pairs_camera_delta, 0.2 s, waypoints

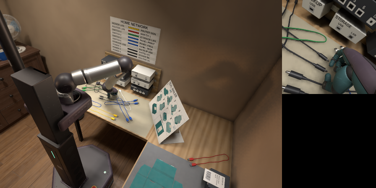R -281 20 1478, -22 71 67, 40 -56 72, 10, tips 17 29 106, 18 65 108, 6 43 75, -10 40 66, -21 39 60. Base. Camera 997, 9 -76 -64

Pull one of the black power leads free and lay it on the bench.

position x=-15 y=+2 z=+11 rotation rx=+0.0 ry=+0.1 rz=-0.1 grip=-1 thumb thumb_x=+0 thumb_y=+1 thumb_z=+0 index index_x=-1 index_y=+0 index_z=+0 middle middle_x=+0 middle_y=+0 middle_z=+0 ring ring_x=+0 ring_y=+0 ring_z=+0 little little_x=+0 little_y=+0 little_z=+0 | base forward=+0 left=+0 turn_left=+0.0
